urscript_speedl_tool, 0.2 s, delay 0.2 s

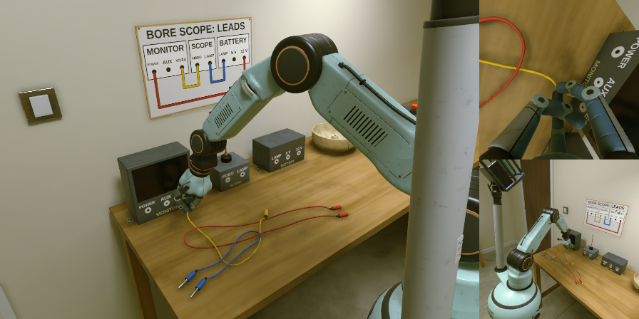R -174 583 824, -32 94 12, -49 -28 83, 12, tips 0 28 100, 7 0 143, -8 1 144. Base. Camera 629, -1 45 89, 100 3 0

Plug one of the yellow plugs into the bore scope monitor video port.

speedl(in_tool([0.000, 0.000, 0.000, 0.00, 0.00, 0.00]), a=5)
rq_move(236)
set_thumb([0.000, 0.000, 0.000])
set_index([0.000, 0.000, 0.000])
set_middle([0.000, 0.000, 0.000])
set_base([0.000, 0.000, 0.00])
